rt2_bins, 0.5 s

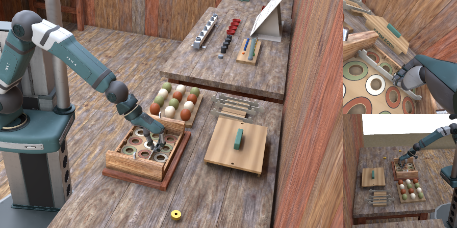R 206 575 44, 2 10 -99, 27 96 10, 0, tips 15 40 124, 21 53 125, 4 54 125. Base. Camera 1260 652 858, -84 -2 -54, -6 100 6

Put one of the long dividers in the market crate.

0 128 128 122 128 128 128 254 128 128 128 128 128 128 128 128 128 128 128 128
